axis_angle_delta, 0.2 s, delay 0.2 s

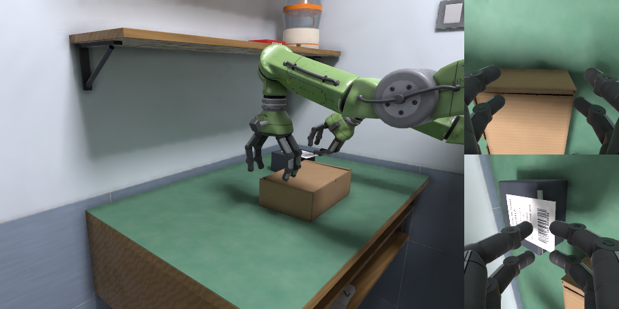R 597 -197 114, 70 -9 -71, -70 9 -71, 16, tips 18 -16 147, 18 16 147, -18 16 147, -18 -16 147. L 542 147 123, 0 -1 -100, 100 3 0, 87, tips 18 52 147, 18 -51 147, -18 -50 147, -18 46 147. Base. Camera 97 794 366, 65 -72 -26, -74 -67 1

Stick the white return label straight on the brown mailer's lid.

right position: 0.0 0.0 0.1; gripper: 1.6; thumb: 0.0 0.0 0.1; index: 0.0 0.0 0.0; middle: 0.0 0.0 0.1; ring: 0.0 0.0 0.0
left position: 0.0 0.0 0.0; gripper: 7.5; thumb: 0.0 -0.6 0.0; index: 0.0 0.6 0.0; middle: 0.0 0.6 0.0; ring: 0.0 -0.8 0.0
base: 0.0 0.0 0.0
